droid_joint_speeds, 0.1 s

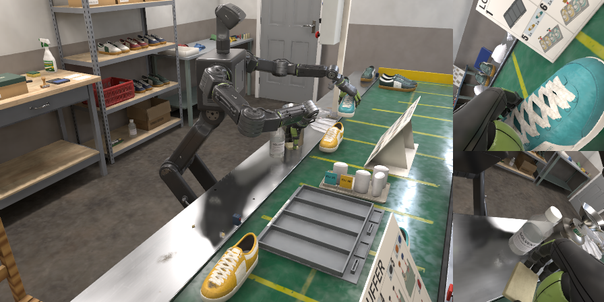R joints 69 47 -79 102 110 -74 -72, 378 -126 146, -1 1 -100, -51 86 1, 49, tips 16 15 124, 21 80 125, 4 80 125, -13 73 121, -27 76 109. L joints 61 54 -57 63 54 -53 -8, 625 506 153, 4 37 -93, -98 18 3, 75, tips 17 0 125, 20 -91 125, 4 -90 125, -13 -89 121, -28 -86 109. Torso joints 427. Base. Camera 530 -1665 837, -26 87 -43, 96 28 -1

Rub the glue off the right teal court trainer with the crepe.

[0.05, 0.09, 0.08, 0.11, -0.07, 0.27, 0.67, 0.64, 0.000, 0.000, 0.000, 0.000, 0.000, 0.000, 0.000, 0.000, 0.000, 0.000, 0.000, 0.000, 0.000, 0.000, 0.000, 0.31, -0.25, -0.07, 0.33, -0.37, -1.08, 0.88, 0.37, 0.000, 0.000, 0.000, 0.000, 0.000, 0.000, 0.000, 0.000, 0.000, 0.000, 0.000, 0.000, 0.000, 0.000, 0.000, 0.000, 0.000, 0.000, 0.00]
